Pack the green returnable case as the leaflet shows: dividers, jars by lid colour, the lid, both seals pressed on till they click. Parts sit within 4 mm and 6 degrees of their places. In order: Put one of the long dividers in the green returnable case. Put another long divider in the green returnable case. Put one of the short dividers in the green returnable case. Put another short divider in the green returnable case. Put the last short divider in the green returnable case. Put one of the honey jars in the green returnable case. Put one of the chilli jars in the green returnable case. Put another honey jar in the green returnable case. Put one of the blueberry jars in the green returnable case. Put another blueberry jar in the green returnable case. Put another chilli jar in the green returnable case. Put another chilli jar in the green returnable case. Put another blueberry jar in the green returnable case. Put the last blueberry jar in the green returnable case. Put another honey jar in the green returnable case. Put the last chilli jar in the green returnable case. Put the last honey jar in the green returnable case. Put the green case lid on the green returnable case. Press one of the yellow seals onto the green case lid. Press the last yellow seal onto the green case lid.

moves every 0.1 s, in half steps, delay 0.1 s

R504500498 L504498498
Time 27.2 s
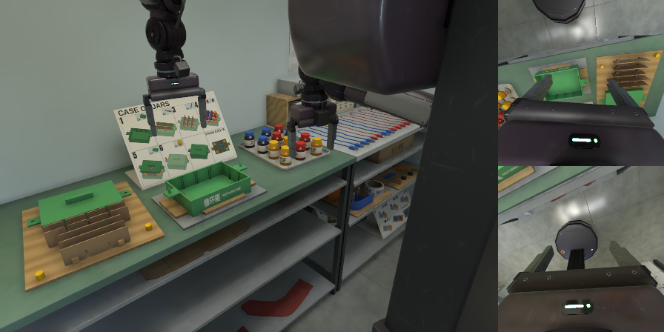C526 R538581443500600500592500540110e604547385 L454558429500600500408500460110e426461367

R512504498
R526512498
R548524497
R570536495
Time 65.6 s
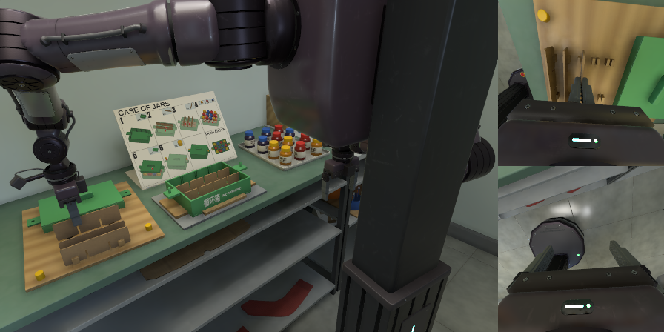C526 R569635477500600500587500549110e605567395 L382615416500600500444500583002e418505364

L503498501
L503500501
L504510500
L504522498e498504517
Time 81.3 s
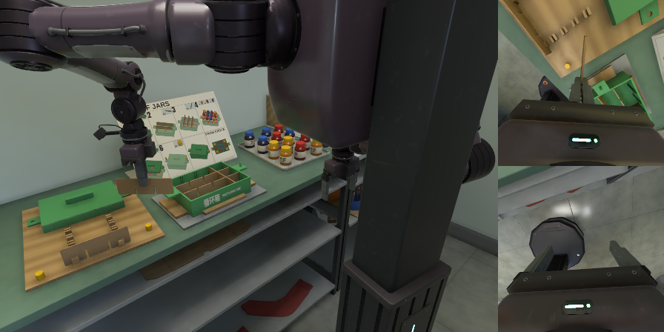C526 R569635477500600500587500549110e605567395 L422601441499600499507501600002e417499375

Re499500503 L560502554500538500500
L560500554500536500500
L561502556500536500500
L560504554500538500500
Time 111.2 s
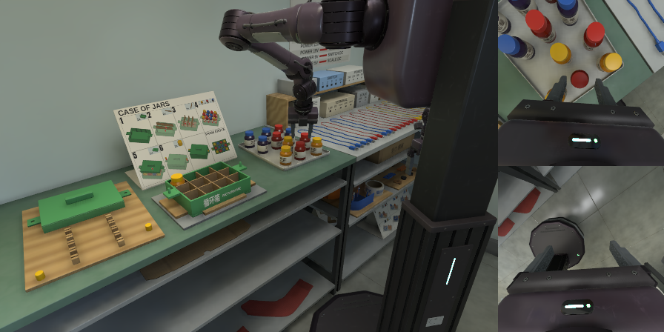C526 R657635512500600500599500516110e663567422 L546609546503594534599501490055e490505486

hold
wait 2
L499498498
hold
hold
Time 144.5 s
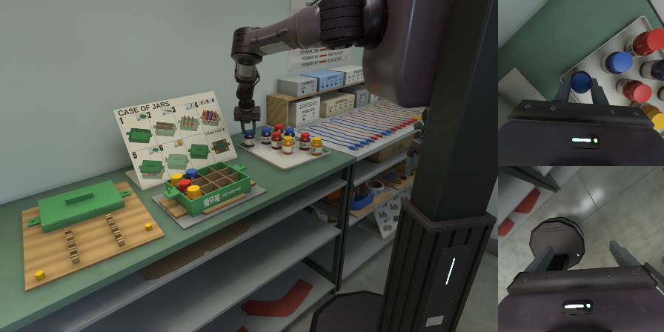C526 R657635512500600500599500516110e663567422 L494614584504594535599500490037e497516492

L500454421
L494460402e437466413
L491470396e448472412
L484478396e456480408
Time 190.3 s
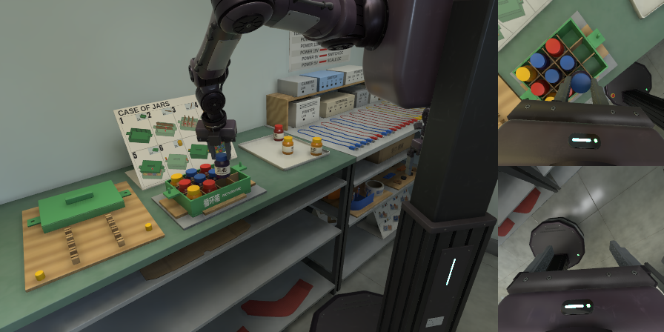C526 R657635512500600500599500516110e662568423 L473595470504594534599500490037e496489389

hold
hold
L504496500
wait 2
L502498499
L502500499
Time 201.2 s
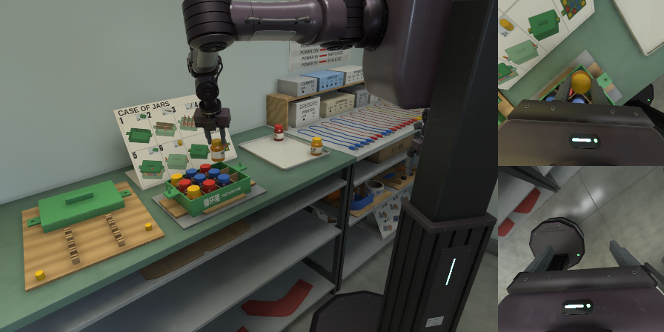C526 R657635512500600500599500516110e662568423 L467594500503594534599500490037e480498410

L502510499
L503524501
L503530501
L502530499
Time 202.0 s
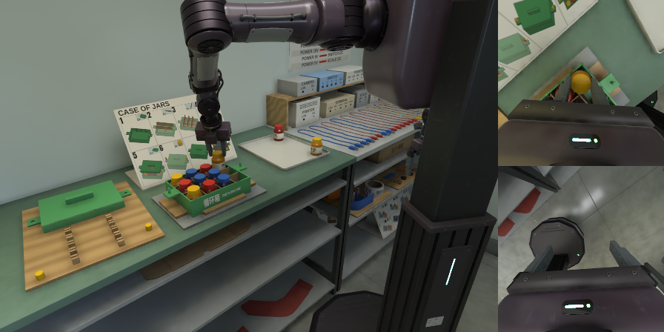C526 R657635512500600500599500516110e662568423 L467607501503594534599500490037e478499416

L502534499
L502520499
L502508499
hold
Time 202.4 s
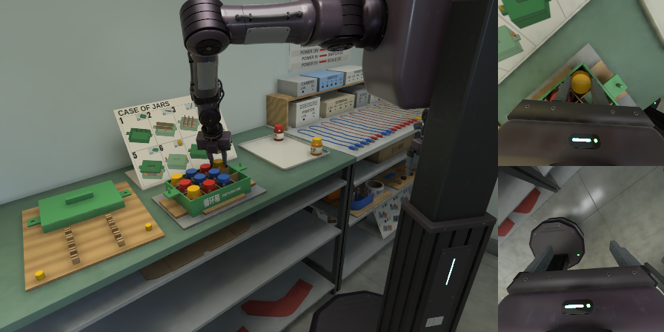C526 R657635512500600500599500516110e662568423 L467614501503594534599500490037e477500420

L503498496
hold
L504498498500500500512
hold
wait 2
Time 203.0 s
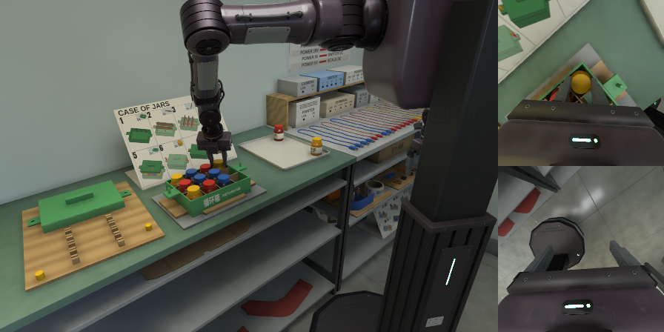C526 R657635512500600500599500516110e662568423 L467614501503594534599500490037e477500420

hold
hold
L501496497
L501480497
L502460499
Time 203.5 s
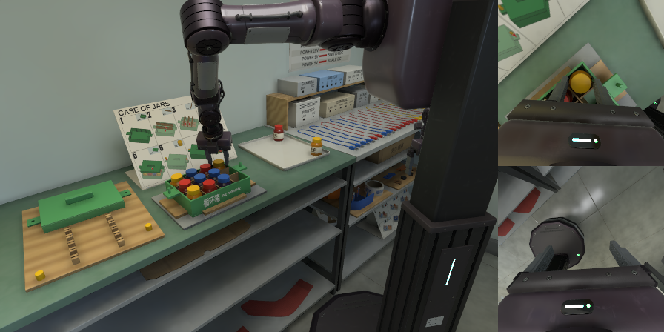C526 R657635512500600500599500516110e662568423 L467614501503594534599500490049e477500420

L505438504e508498471
L510424511e510502468
L516422523
L525430534499500498506
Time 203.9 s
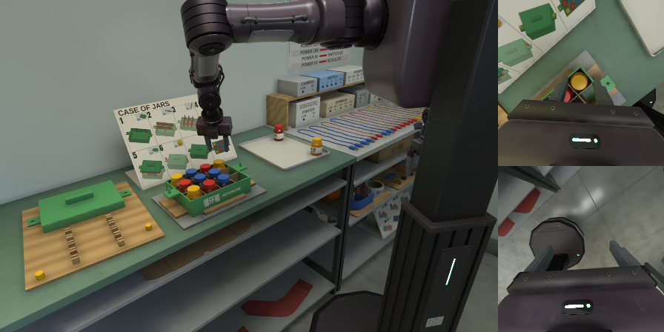C526 R657635512500600500599500516110e662567423 L468600503503594535599501490049e479500414

L536444556
L545462573
L551482584
L554500587
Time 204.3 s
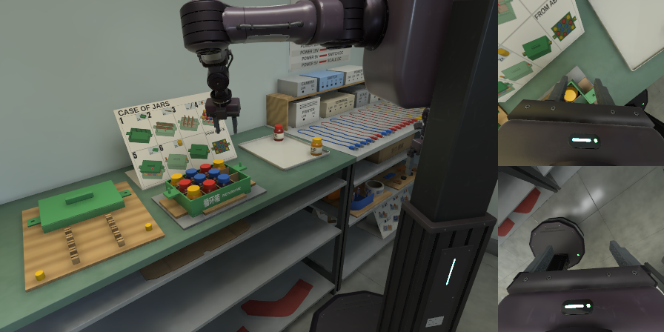C526 R657635512500600500599500516110e662568423 L476589516504594534599500490055e477500420

L556512586
L555516584
L555518584
L555518584
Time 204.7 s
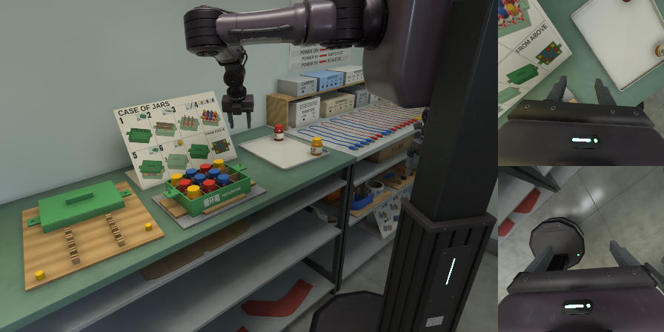C526 R657635512500600500599500516110e662567423 L488593536504594534599500490055e474504440

L553518585e514512596
L553518585e522508599
L554516587e530514597
L555518584
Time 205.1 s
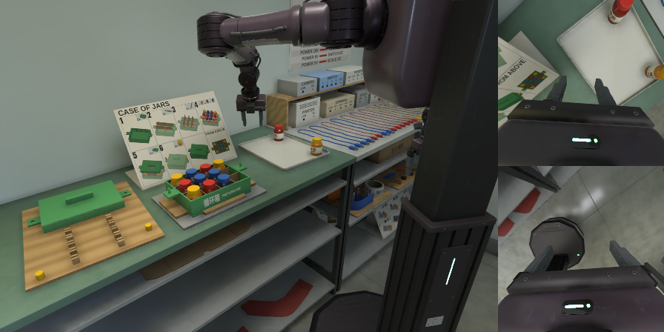C526 R657635512500600500599500516110e662567423 L500597556504594534599500490055e477506462

L554518582
L553516585
L553516585
L555516584
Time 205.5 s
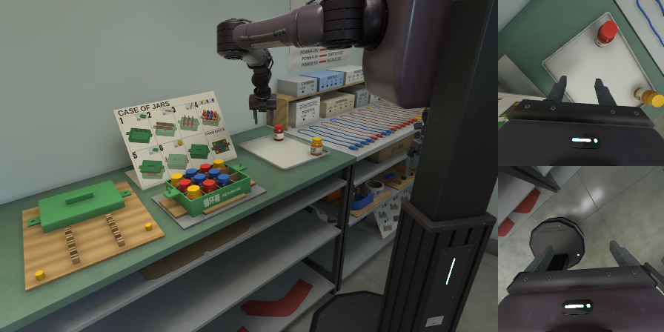C526 R657635512500600500599500516110e662568422 L512602575504594534599500490055e487511482

L555518584
L552518583
L545516573
L539512561
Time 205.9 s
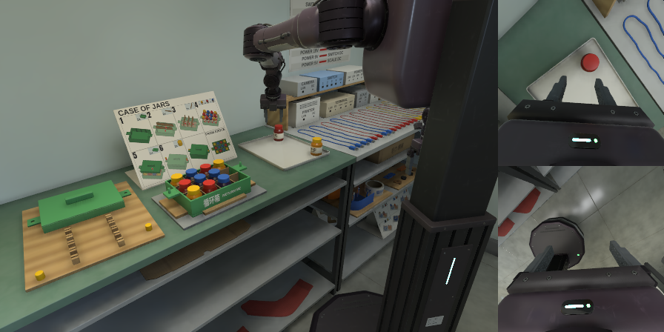C526 R657635512500600500599500516110e662567422 L523606594504594534599499490055e505515500

L525506539
L515502519
hold
L501498497
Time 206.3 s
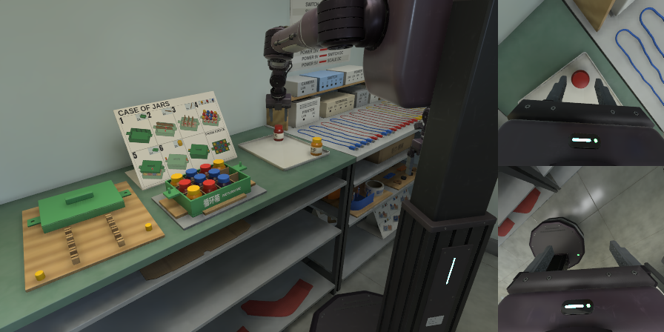C526 R657635512500600500599500516110e662567422 L529608603504594534599500490055e521517508

hold
hold
L501512497
L501528497
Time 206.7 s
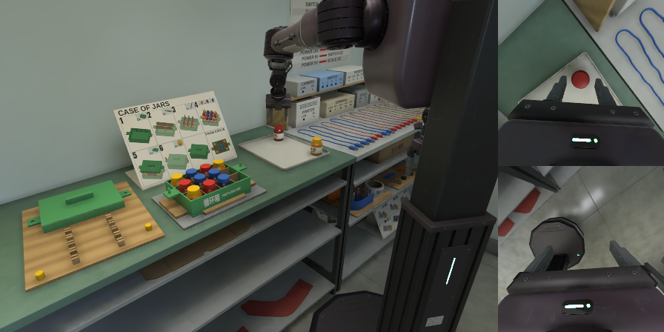C526 R657635512500600500599500516110e662567422 L528609603504594534599500490055e521518508

L501536497
L499534498501500502460
L501522497501500502460
L500508496500500500460
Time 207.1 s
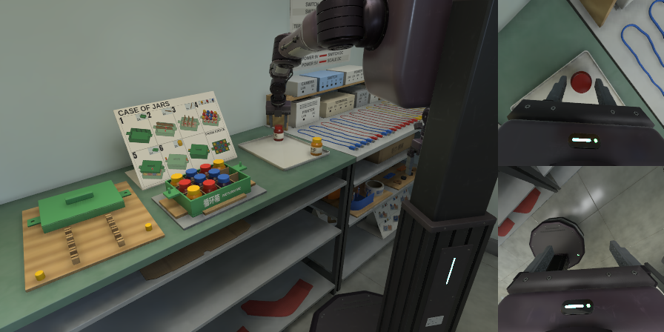C526 R657635512500600500599500516110e662567422 L528617603503594534599500489055e528522509

hold
hold
L502496495500498500460
L502496495500498500490
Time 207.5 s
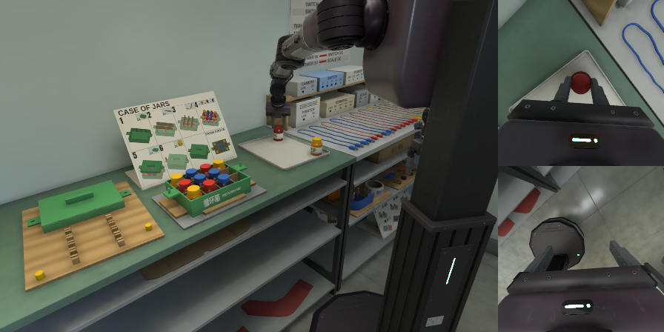C526 R657635512500600500599500516110e662567422 L528617603503594534599500490037e530523510

L502496495500500500490
L502496495500500500490
hold
hold
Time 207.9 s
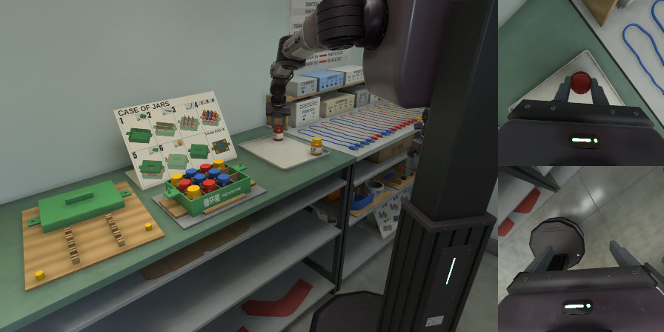C526 R657635512500600500599500516110e662567422 L528617603503594534600500490037e531523510

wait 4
L501478493
L499462489
L489460470
L480464449
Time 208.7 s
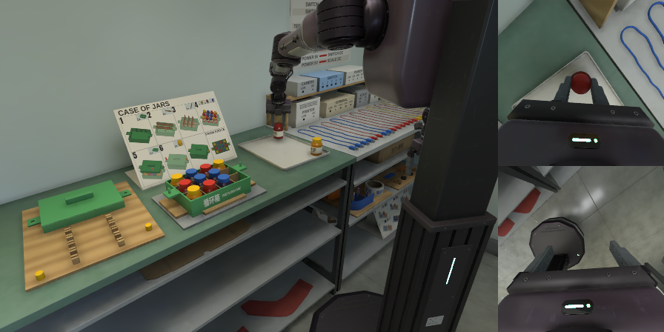C526 R657635512500600500599500516110e662567422 L528614603503594534600500491037e525521509

L472468433e403490447
L466476421
L460482410500502500500
L463484407
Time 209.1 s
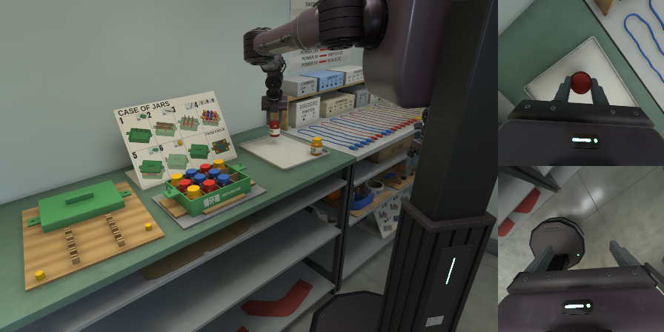C526 R657635512500600500599500516110e662567422 L522607589503594534600501491037e502517497

L462484405
L460484406
L461484408
L461484408
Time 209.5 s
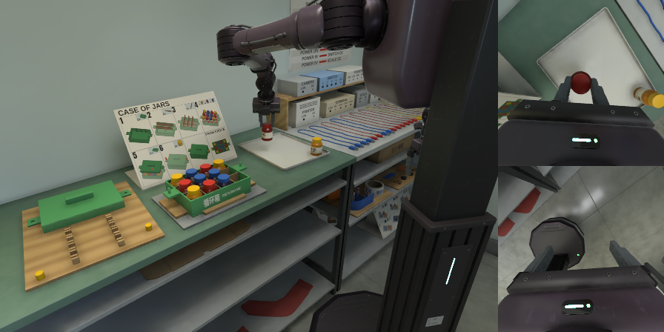C526 R657635512500600500599500516110e662567422 L512604569503594534599501490037e486514478

L461484408
L461484408
L463484407
L463484407
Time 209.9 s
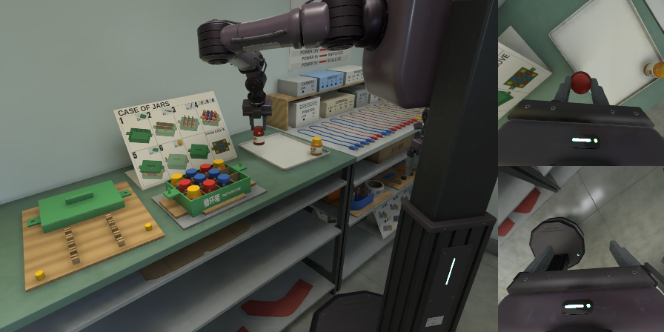C526 R657635512500600500599500516110e662568422 L503601548503594534599500490037e477510458

L460484406
L458484407
L461482408
L461482408
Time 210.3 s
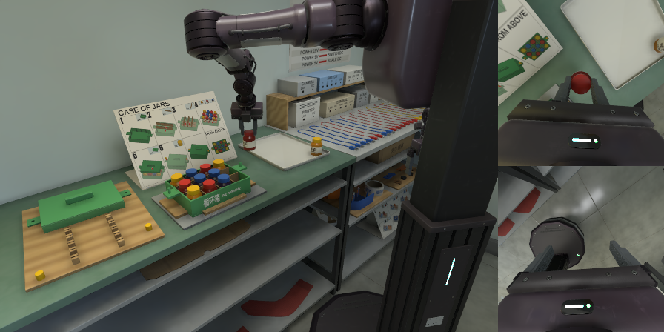C526 R657635512500600500599500516110e662568423 L493597528503594534599500490037e474504437

L461482408
L461484408e525472410
L462484409
L463488411
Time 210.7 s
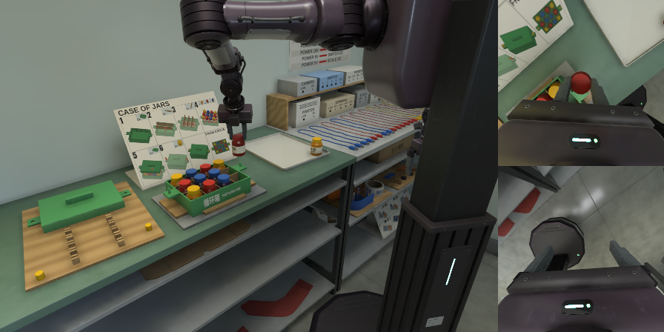C526 R657635512500600500599500516110e662568423 L484594507503594534599500490037e478497416

L467496423
L477506447
L487512471
L496508488
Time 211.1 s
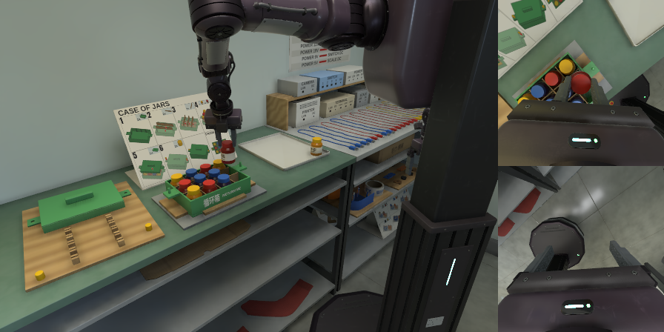C526 R657635512500600500599500516110e662568423 L476594491503594534599500490037e485492403

hold
hold
hold
hold
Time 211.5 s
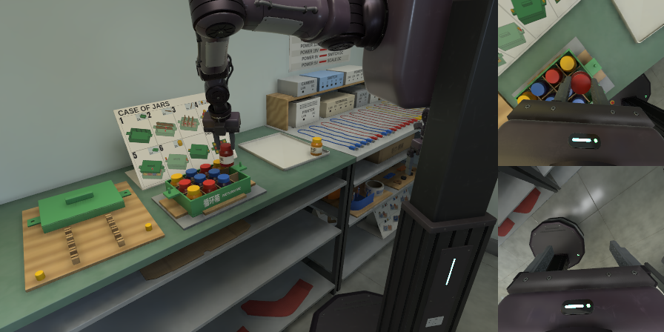C526 R657635512500600500599500516110e662568423 L475595490503594534599500490037e485491403

L504510498
L504522500
L504528503
L503530501e491514514
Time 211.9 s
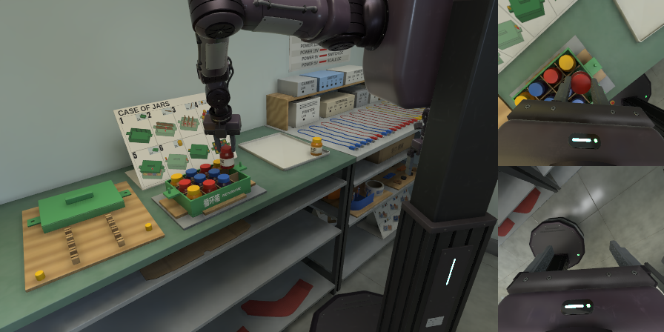C526 R657635512500600500599500516110e662568423 L476598490503594534599500490037e484492404

L502534499
L501538497
L503542496
L504542498
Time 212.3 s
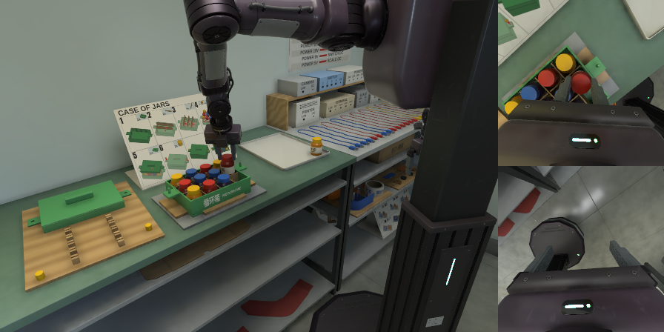C526 R657635512500600500599500516110e662568423 L476606490503594534599500490037e482494408

L502532499
L501520497
L504508498
hold
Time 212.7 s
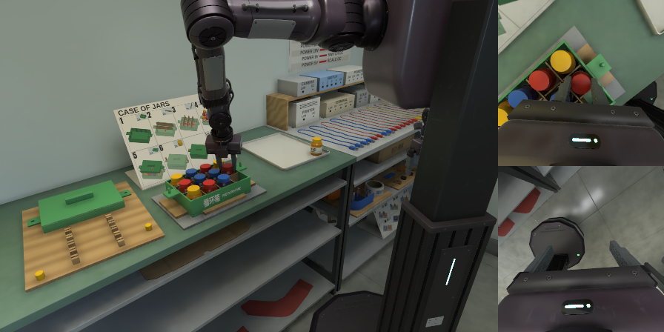C526 R657635512500600500599500516110e662568423 L476614490504594534599500490037e480496413

hold
hold
L502498499500500500512
hold
hold
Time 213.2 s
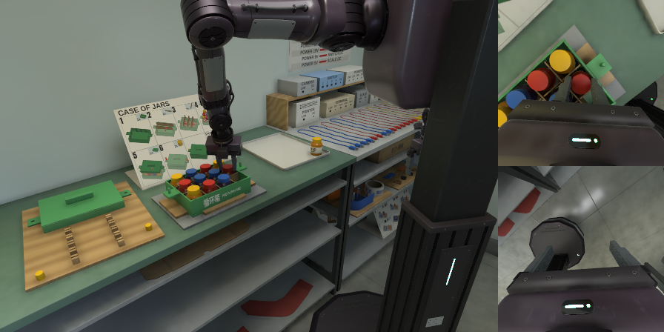C526 R657635512500600500599500516110e662568423 L476615490503594534599500490037e479496413

hold
L501494497
L501480497
L504462498
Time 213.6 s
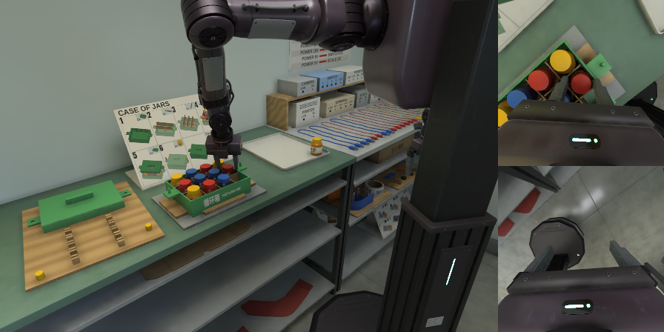C526 R657635512500600500599500516110e662568423 L476614490504594534599500490049e479496413

L510440502
L519426506e518488461
L535428516e515498468
L551440525
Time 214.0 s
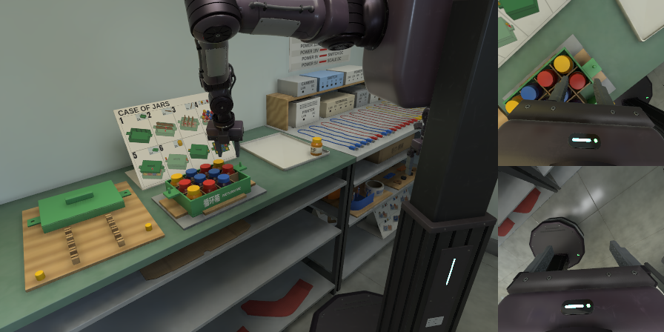C526 R657635512500600500599500516110e662567423 L478600491503594534599500490049e483493406

L569460534500500500500
L583478542
L591498545
L591510545
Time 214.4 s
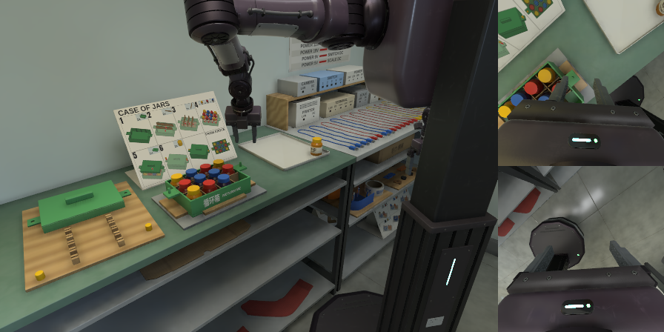C526 R657635512500600500599500516110e662567423 L494593500503594534599500490049e482494408

L590514548
L589514550
L586516552
L583516556500500500506
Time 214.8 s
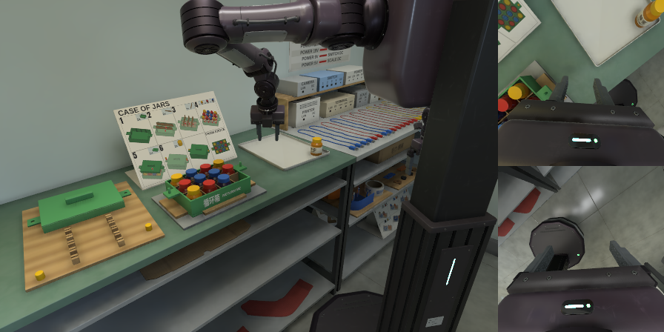C526 R657635512500600500599500516110e662567423 L514597511503594534599500490049e475500426

L582514561
L580514562
L578516563e521530618
L576516564
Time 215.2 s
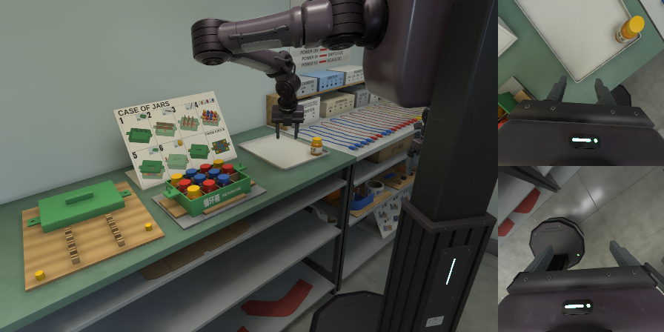C526 R657635512500600500599500516110e662567423 L532601525503594534600500490055e475510451

L575514567
L575514567
L574514568
L571514567
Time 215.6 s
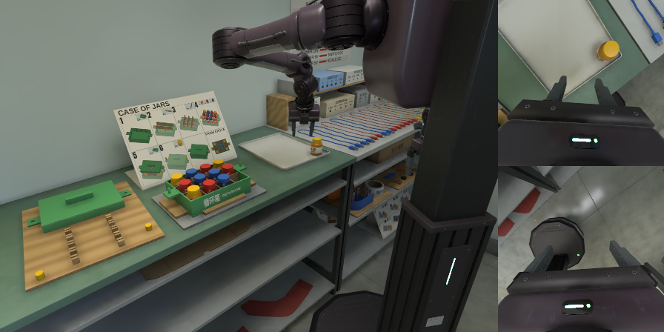C526 R657635512500600500599500516110e662567423 L548604540503594534599500490055e484516475

L567514564
L559512557
L542508541
L526504525
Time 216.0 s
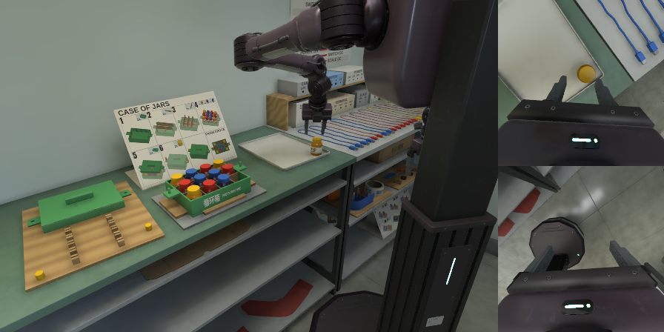C526 R657635512500600500599500516110e663567422 L562608554503594534599501490055e498521491

L512500510
hold
hold
hold
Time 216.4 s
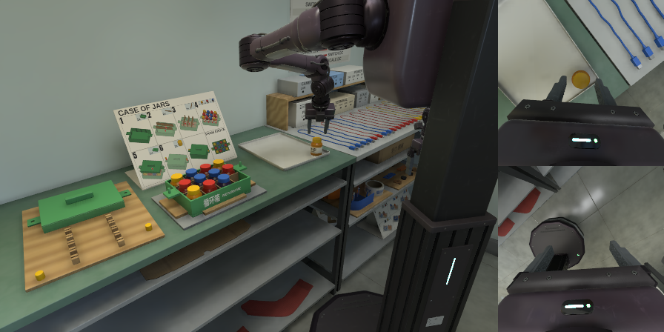C526 R657635512500600500599500516110e662567422 L565608556503594534599500490055e501522495

hold
hold
L500514500
L502528499
L502536499
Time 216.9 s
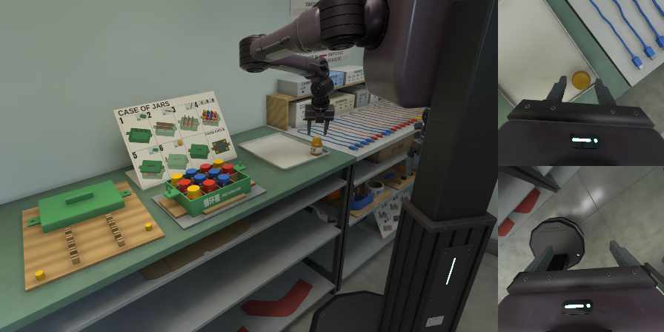C526 R657635512500600500599500516110e662567422 L564611557503594534600500490055e502522494

L502536499502500499460
L501524497502500499460
L501510497500500500460
hold
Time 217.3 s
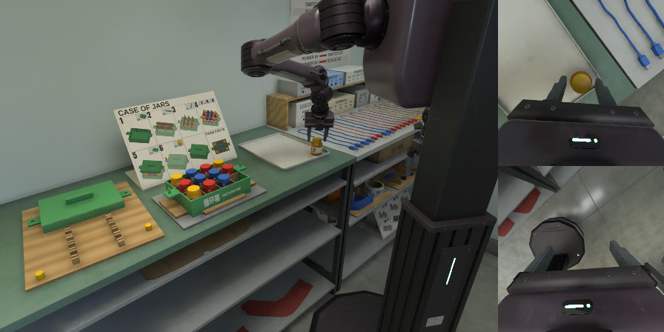C526 R657635512500600500599500516110e662567422 L565617557503594535599500490048e503525494

L499498498500500500460
L499498498
hold
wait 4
L501478497
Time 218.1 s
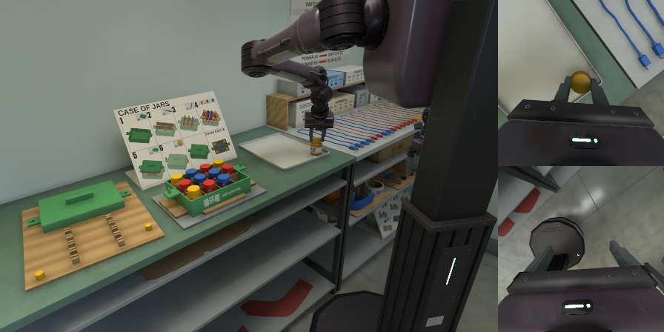C526 R657635512500600500599500516110e662567422 L565617557503594534599500490037e503526494

L496460493e491480500
L474456473e468472483
L451462449
L435472435
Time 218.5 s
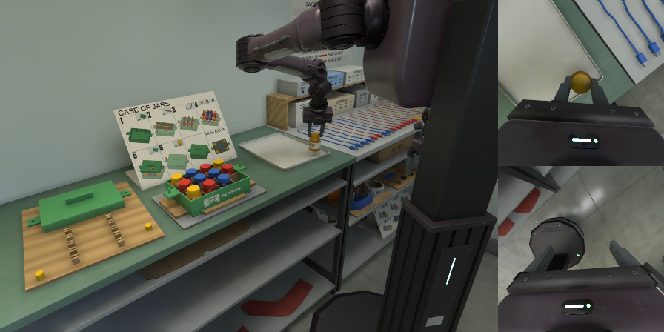C526 R657635512500600500599500516110e662567422 L561610553503594534599500490037e499522492

L427480430
L428486427
L429486429
L428486427
